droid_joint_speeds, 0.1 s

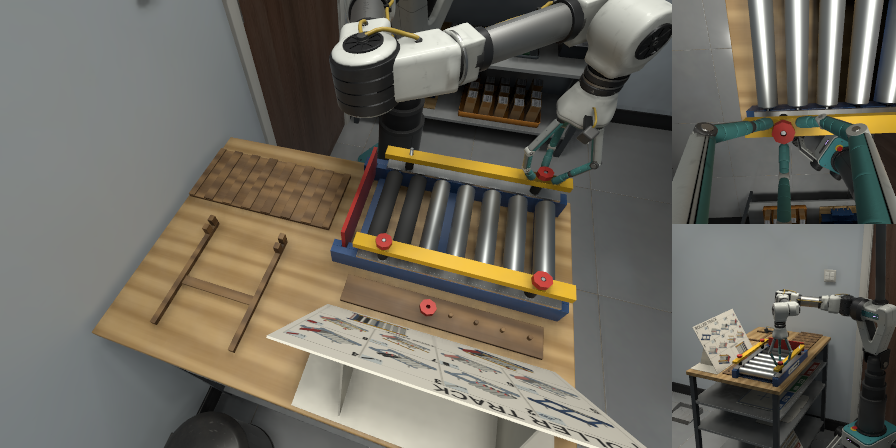R joints 102 51 -87 118 96 -95 -111, 549 -197 114, -1 0 -100, -100 3 1, 35, tips 0 -24 199, 22 12 199, -20 12 198. Torso joints 264. Base. Camera 669 -819 683, -47 33 -82, 65 75 -7

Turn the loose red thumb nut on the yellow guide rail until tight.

[-0.08, 0.00, 0.11, -0.01, -0.02, -0.07, -2.20, 0.79, 0.000, 0.000, 0.000, 0.000, 0.000, 0.000, 0.000, 0.000, 0.000, 0.000, 0.000, 0.000, 0.00]
